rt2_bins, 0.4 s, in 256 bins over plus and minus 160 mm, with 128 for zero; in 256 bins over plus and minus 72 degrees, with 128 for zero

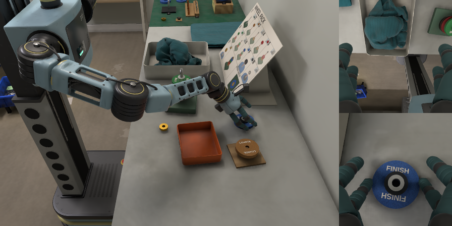R 715 -131 31, 71 -1 -70, -1 -100 0, 84, tips 19 -50 131, 19 50 131, -19 43 133, -19 -43 133. L 479 232 397, 0 0 -100, 0 -100 0, 112, tips 19 66 131, 19 -66 131, -19 -66 131, -19 66 131. Base. Camera 456 -877 716, -3 75 -66, 100 1 -3

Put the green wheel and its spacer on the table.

0 128 128 128 128 128 128 53 128 128 128 128 129 128 128 133 127 128 123 127 128 128 128 128 128 128 0 128 128 128 128 128 128 128 128 128 128 128 128 128 128 128
